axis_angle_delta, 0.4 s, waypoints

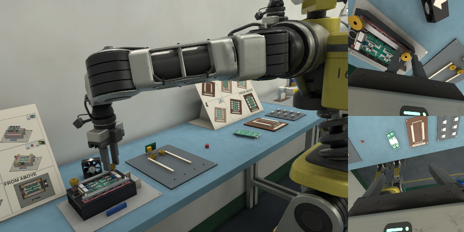R 298 -286 362, 0 0 -100, 0 -100 0, 110. L 448 397 78, -1 0 -100, 40 -91 0, 31. Base. Camera -232 709 428, 73 -62 -28, -66 -75 -7

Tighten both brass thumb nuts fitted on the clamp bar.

right position: 0.0 0.0 0.0
left position: 0.0 0.8 1.9; rotation: 0.00 0.00 1.00 47.8
base: 0.0 0.0 0.0
